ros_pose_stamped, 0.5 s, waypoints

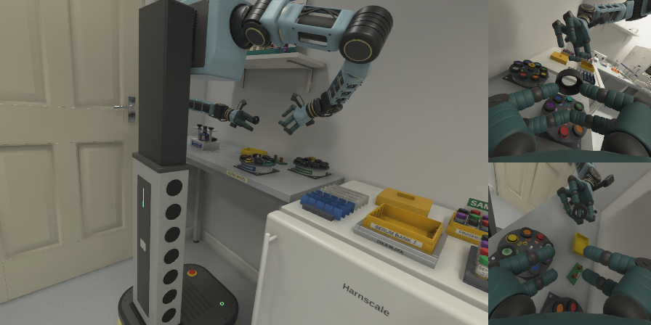R 344 -148 1055, -3 88 -47, 77 32 55, 33, tips 19 -25 110, 19 24 109, -19 24 109, -19 -24 109. L 317 -20 1033, 9 -99 -15, -92 -14 37, 24, tips 19 19 109, 19 -21 110, -19 -6 103, -19 6 103. Base. Camera -475 -759 1130, 69 68 -25, 71 -69 11
right_pose: {position: {x: 0.3442, y: -0.1476, z: 1.0546}, orientation: {x: -0.357, y: -0.779, z: -0.460, w: 0.232}}
right_gripper: {position: 0.0328}
right_thumb: {thumb_x: 0.0186, thumb_y: -0.0249, thumb_z: 0.1095}
right_index: {index_x: 0.0186, index_y: 0.0241, index_z: 0.1090}
right_middle: {middle_x: -0.0186, middle_y: 0.0244, middle_z: 0.1092}
right_ring: {ring_x: -0.0186, ring_y: -0.0244, ring_z: 0.1092}
left_pose: {position: {x: 0.3169, y: -0.0195, z: 1.0325}, orientation: {x: 0.647, y: -0.394, z: 0.388, w: 0.525}}
left_gripper: {position: 0.0237}
left_thumb: {thumb_x: 0.0186, thumb_y: 0.0192, thumb_z: 0.1093}
left_index: {index_x: 0.0186, index_y: -0.0206, index_z: 0.1099}
left_middle: {middle_x: -0.0186, middle_y: -0.0058, middle_z: 0.1026}
left_ring: {ring_x: -0.0186, ring_y: 0.0060, ring_z: 0.1027}
base: {forward: 0.0000, left: 0.0000, turn_left: 0.000}

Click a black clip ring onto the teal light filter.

right_pose: {position: {x: 0.3450, y: -0.0646, z: 1.0450}, orientation: {x: -0.382, y: -0.746, z: -0.469, w: 0.280}}
right_gripper: {position: 0.0332}
right_thumb: {thumb_x: 0.0186, thumb_y: -0.0251, thumb_z: 0.1096}
right_index: {index_x: 0.0186, index_y: 0.0243, index_z: 0.1091}
right_middle: {middle_x: -0.0186, middle_y: 0.0251, middle_z: 0.1093}
right_ring: {ring_x: -0.0186, ring_y: -0.0251, ring_z: 0.1093}
left_pose: {position: {x: 0.3226, y: -0.0511, z: 1.0424}, orientation: {x: 0.634, y: -0.340, z: 0.373, w: 0.585}}
left_gripper: {position: 0.0087}
left_thumb: {thumb_x: 0.0186, thumb_y: 0.0122, thumb_z: 0.1058}
left_index: {index_x: 0.0176, index_y: -0.0082, index_z: 0.1019}
left_middle: {middle_x: -0.0186, middle_y: -0.0099, middle_z: 0.1051}
left_ring: {ring_x: -0.0186, ring_y: 0.0100, ring_z: 0.1053}
base: {forward: -0.0002, left: 0.0001, turn_left: 0.000}
